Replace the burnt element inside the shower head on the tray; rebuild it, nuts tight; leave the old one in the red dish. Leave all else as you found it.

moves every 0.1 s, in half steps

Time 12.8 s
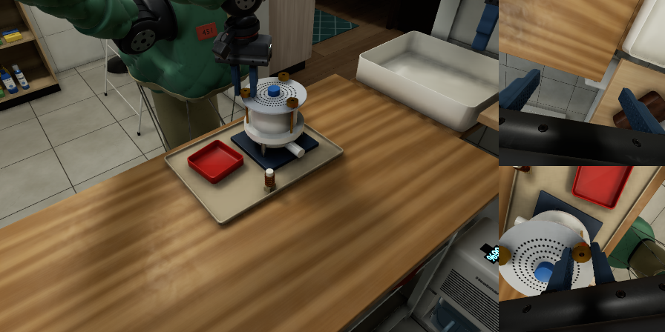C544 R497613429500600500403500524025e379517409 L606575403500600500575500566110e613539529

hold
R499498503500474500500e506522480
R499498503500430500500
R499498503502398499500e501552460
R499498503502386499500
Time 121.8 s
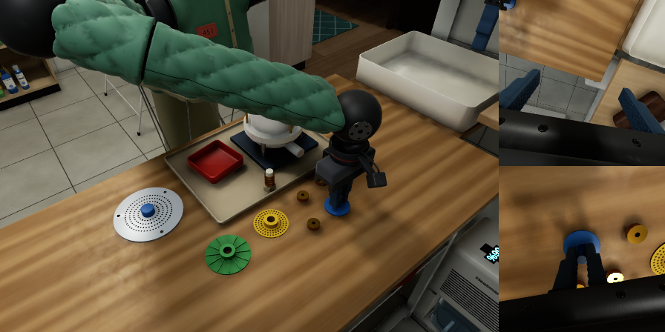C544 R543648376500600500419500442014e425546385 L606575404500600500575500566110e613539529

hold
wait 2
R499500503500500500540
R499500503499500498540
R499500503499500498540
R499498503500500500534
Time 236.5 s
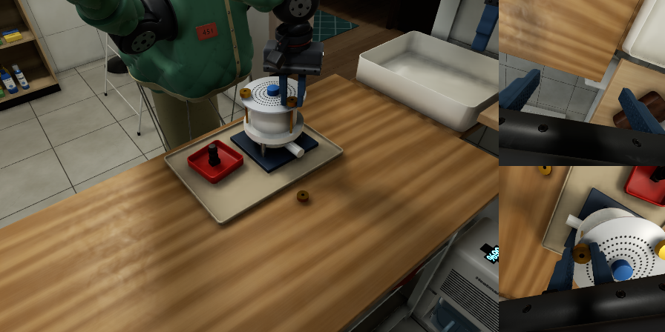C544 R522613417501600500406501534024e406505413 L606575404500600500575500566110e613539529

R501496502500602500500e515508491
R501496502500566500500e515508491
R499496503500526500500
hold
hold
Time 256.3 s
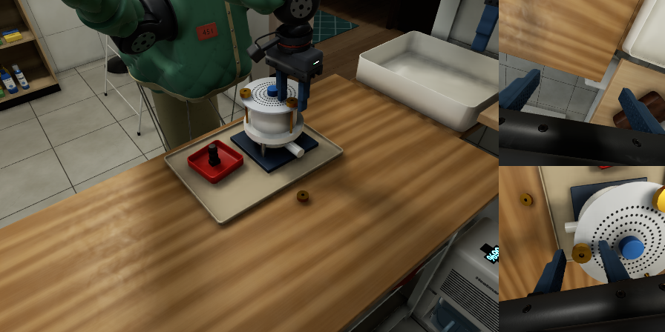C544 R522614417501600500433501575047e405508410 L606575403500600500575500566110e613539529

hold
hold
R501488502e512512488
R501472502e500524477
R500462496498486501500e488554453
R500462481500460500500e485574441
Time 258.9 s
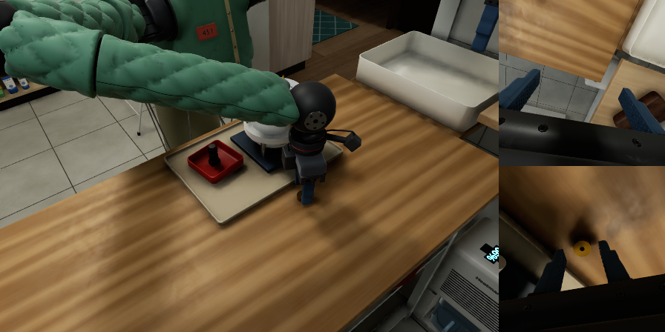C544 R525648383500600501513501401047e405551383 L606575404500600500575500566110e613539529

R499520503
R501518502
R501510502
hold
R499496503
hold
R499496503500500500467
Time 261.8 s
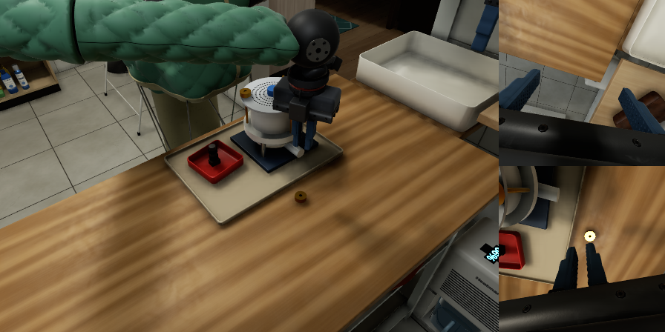C544 R525620390499600500588501453014e400547385 L606575404500600500575500566110e613539529

R499532491500538500500e524474509
R500556484498562501500e526492501
R499576479498580501500e527512491
R497584476500588500500e529520487
R497582479500588500500e530518489
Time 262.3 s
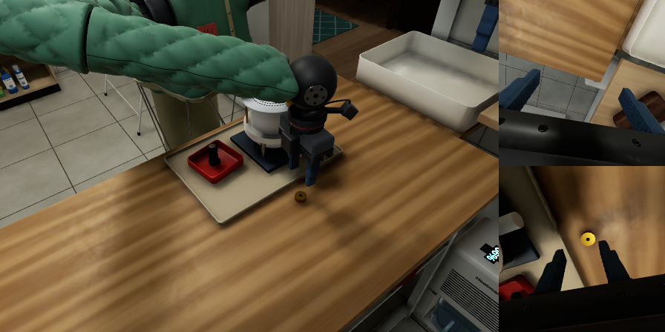C544 R524638385499600501542501409047e403545386 L606575403500600500575500566110e613539529

R497562488499570498500e528514492
R499542494497552499500e526512493
R500516500498526501500
R499504503500510500500
hold
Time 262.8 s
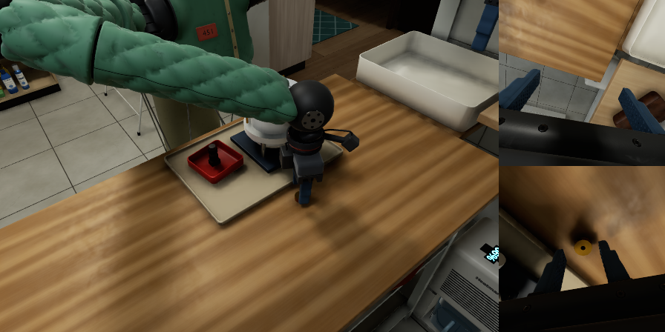C544 R524647383499600501511501401047e406546385 L607575404500600500575500566110e613539529

hold
R501508502 L499498503
R501518502
R501520502
R501514502
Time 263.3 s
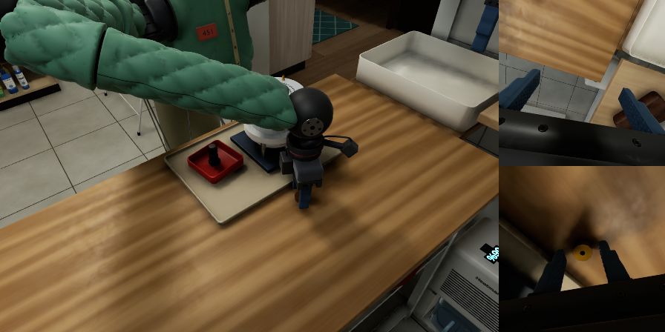C544 R524650383499600501512501401047e407547384 L606575403500600500575500566110e613539529

R501506502
R499500503
hold
hold
R501496502500500500467
hold
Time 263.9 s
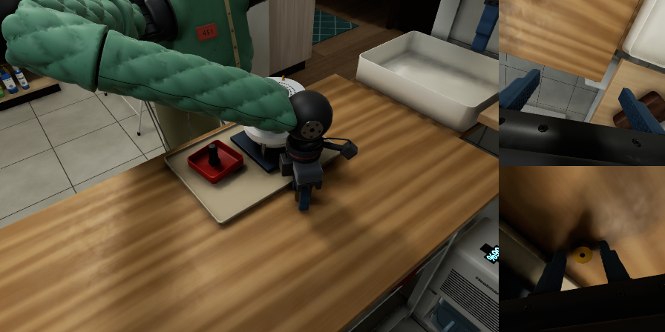C544 R524651383499600501512501401047e407547384 L606575404500600500575500566110e613539529

hold
hold
hold
hold
R499484503
R499466503500496500500
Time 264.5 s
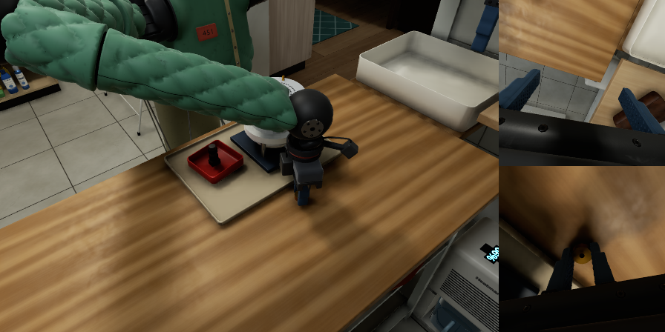C544 R524650383499600501512501401025e407547384 L606575403500600500575500566110e613539529

R499442503500474500500
R500424507500448500500e494498501
R499404514500418500500e489498502
R497396523500402500500e489498502
R497392537500392500500e490494503
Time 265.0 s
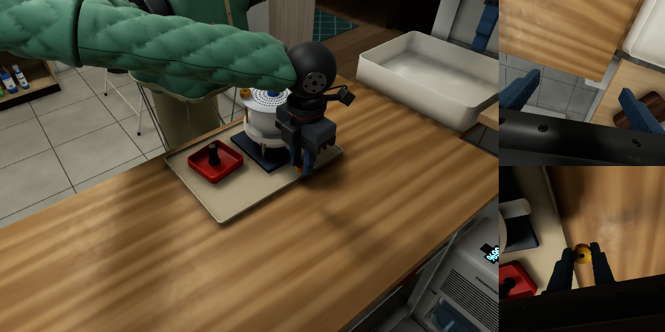C544 R524628386500600500569501427025e401544386 L606575404500600500575500566110e613539529

R496398551500390500500e496492505
R495406566498390501500e500492504
R495416578500392500500e504494502
R494428587501392502500e509498499
R492436596501390502500e513498499
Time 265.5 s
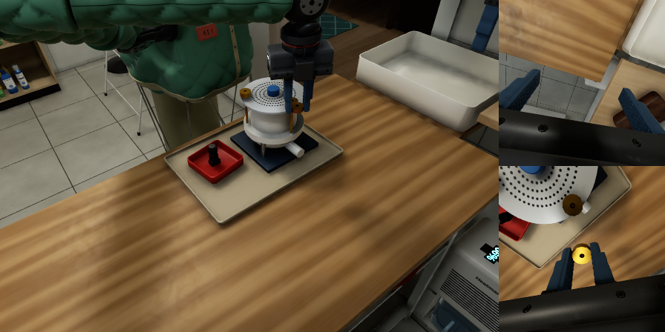C544 R523606405500600499598501518025e398541388 L606575404500600500575500566110e613539529

R493452600500392500500e520500498
R492460607500390500500e523502495
R492472610501392502500e531504493
R493482612501392502500e534482505
R492494607501388502500e534480505
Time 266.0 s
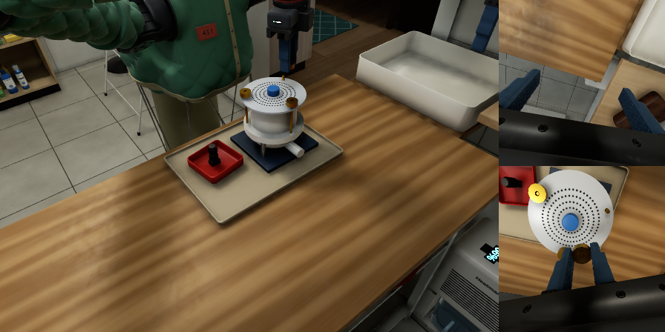C544 R520598432500600499538501592025e402538389 L606575403500600500575500566110e613539529

R492504591500394500500e535502495
R495514566503410501500e535524484
R498518539503430501500e529530482
R500512519500460500500
R500502507500486500500
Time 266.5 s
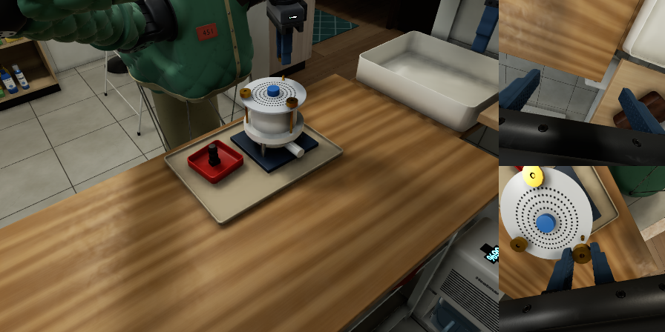C544 R519602444501600499477501597025e407539388 L606575403500600500575500566110e613539529

hold
hold
R500516504
R500534504
R501544502
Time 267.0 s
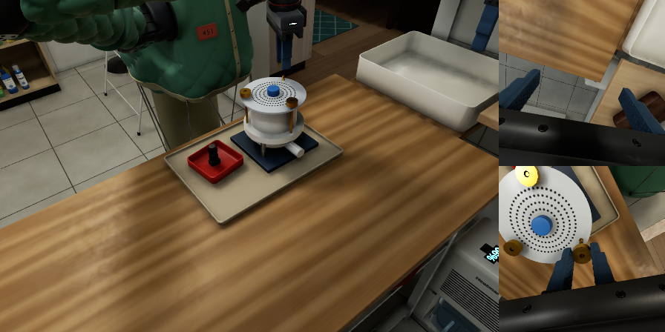C544 R519606445500600500477500597025e408540387 L606575404500600500575500566110e613539529

R501542502e514528485
R499532503
R499520503
R500510504
hold
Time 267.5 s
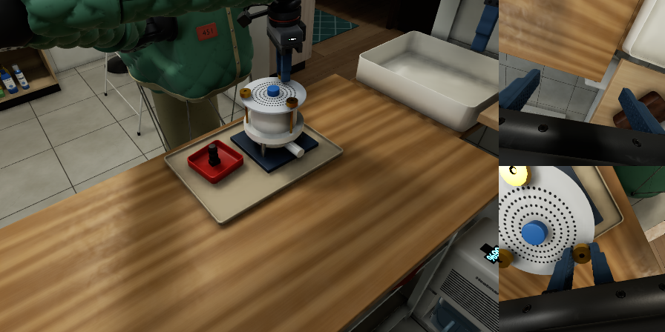C544 R519613444500600500477500597024e409544386 L606575404500600500575500566110e613539529

hold
hold
R499500503499544498500
R499500503499588498500e504480511
R499500503500608500500
R499500503500610500500e505470516
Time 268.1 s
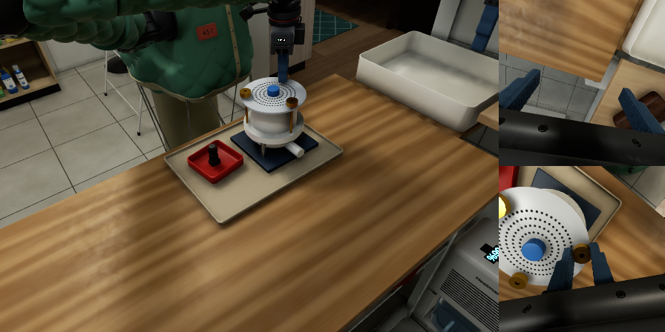C544 R519613444501600500525500597024e408539388 L606575404500600500575500566110e613539529

R499500503498612501500
R499500503500610500500e507466519
R499500503500612500500
R499500503500610500500e509464523
R499500503500612500500
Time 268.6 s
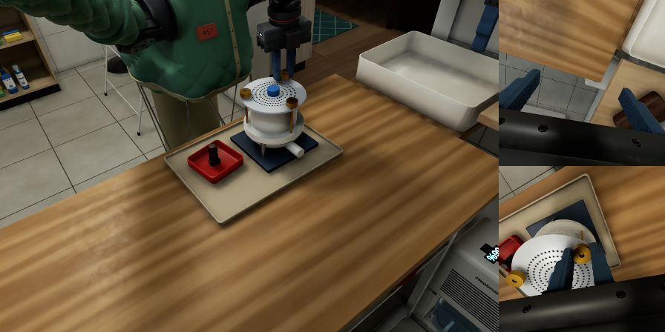C544 R519613444500600499595500531024e408527395 L606575404500600500575500566110e613539529

R499500503501612502500e513462525
R499500503501608502500
R499500503500610500500e514458531
R499498503498612501500
R499498503498608501500e517454539
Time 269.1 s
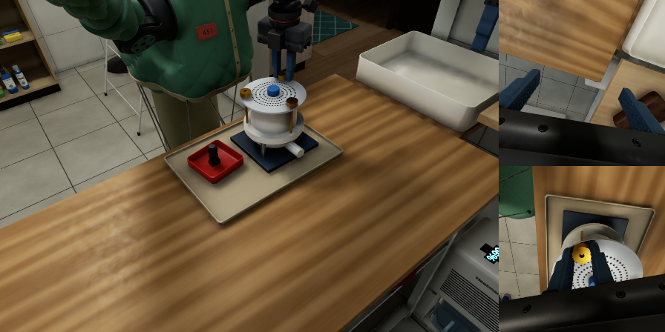C544 R519613444500600500577501436024e408514404 L606575404500600500575500566110e613539529

R499498503498608501500
R499498503500608500500e517464532
R499498503500610500500e515482514
R499498503501608502500e513500499
R499498503501612502500e513506494
